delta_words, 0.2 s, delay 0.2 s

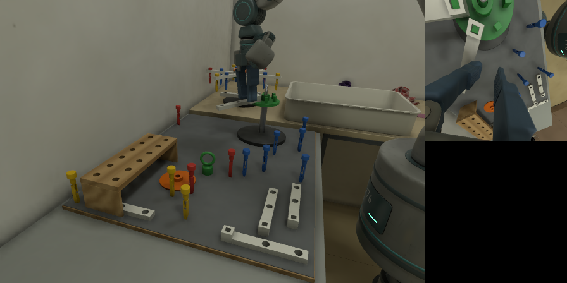R 129 224 844, 9 99 -14, 49 -16 -86, 29. Base. Camera 409, 1 41 91, 100 -3 0

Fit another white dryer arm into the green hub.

R right 11 down 29 near 108 ccw 14 B500500500
